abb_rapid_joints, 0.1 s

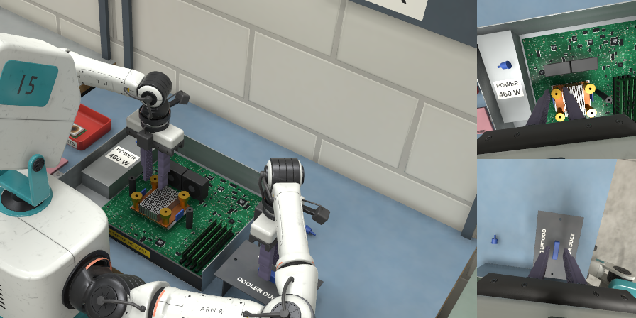R joints 134 71 -116 113 -72 100 -52, 378 -356 81, 0 0 -100, -100 -3 0, 35. L joints 111 13 -99 86 -69 88 72, 452 16 53, 0 0 -100, 2 -100 0, 34. Torso joints 216. Base. Camera -529 -819 1265, 64 40 -66, 58 -81 7
T_ROB_R: MoveAbsJ [134.3,71.4,-116.4,112.8,-71.7,99.7,-51.8], vmax, fine, tool0;
T_ROB_R: g_MoveTo 34.5;
T_ROB_L: MoveAbsJ [111.3,13.4,-99.2,86.2,-68.9,87.6,72.0], vmax, fine, tool0;
T_ROB_L: g_MoveTo 34.2;
Set_torso [216.4];
Set_base [0.0,0.0,0.0];

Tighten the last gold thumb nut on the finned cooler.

T_ROB_R: MoveAbsJ [134.4,71.4,-116.4,112.7,-71.7,99.9,-51.9], vmax, fine, tool0;
T_ROB_L: MoveAbsJ [114.1,12.6,-102.6,86.2,-66.3,85.3,97.8], vmax, fine, tool0;
Set_torso [215.6];
Set_base [0.1,-0.1,0.0];
